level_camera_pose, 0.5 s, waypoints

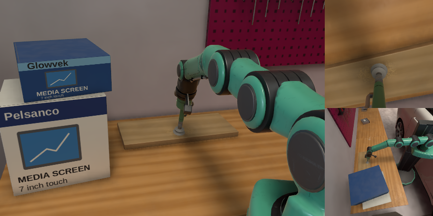R 76 518 971, -6 96 28, -99 -3 -11, 40. Camera 541, 1 40 92, 100 -3 0
R519629493494596528401497489040

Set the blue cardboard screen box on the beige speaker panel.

R519619493495596529401498490040
